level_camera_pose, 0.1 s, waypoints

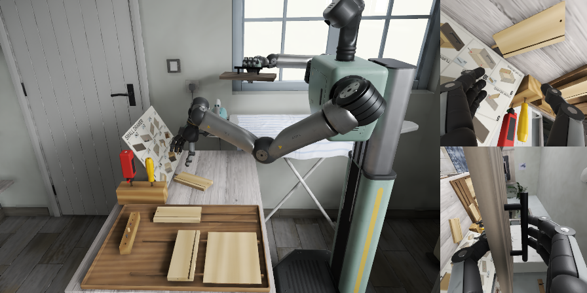R 133 282 1450, -30 2 -95, -1 -100 -2, 47, tips 0 -34 145, 23 31 147, 0 30 146, -23 30 146. L -176 578 1153, -37 93 -5, 51 16 -85, 98, tips 0 59 145, 23 -57 147, 0 -57 147, -23 -57 147. Base. Camera 725, -1 42 91, 100 2 0
R533570612470502405499400498047t500500500i500500500m500500500r500500500 L456645538463593495551516415098t500500500i500500500m500500500r500500500 B500500500

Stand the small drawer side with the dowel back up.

R533570612470502405499400498033t500536486i500480494m500479495r500479494 L456647539468595496533507406098i500499500
